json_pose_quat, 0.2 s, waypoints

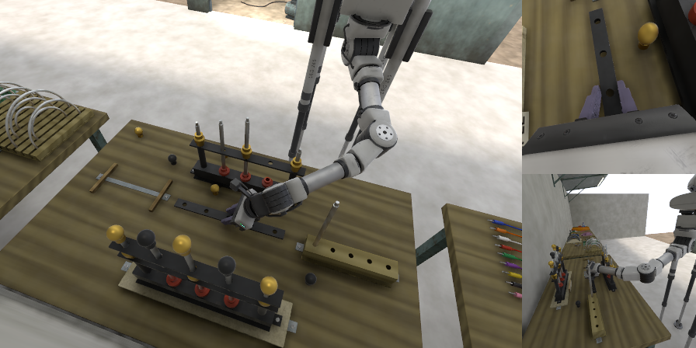R 852 -260 836, 2 -64 -77, -100 -2 0, 31. Base. Camera 1213 -74 1556, -61 -15 -78, -31 95 5
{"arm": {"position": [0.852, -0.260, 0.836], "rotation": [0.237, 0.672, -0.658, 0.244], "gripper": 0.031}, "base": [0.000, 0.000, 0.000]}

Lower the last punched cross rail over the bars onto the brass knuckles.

{"arm": {"position": [0.851, -0.261, 0.856], "rotation": [0.236, 0.672, -0.658, 0.243], "gripper": 0.000}}
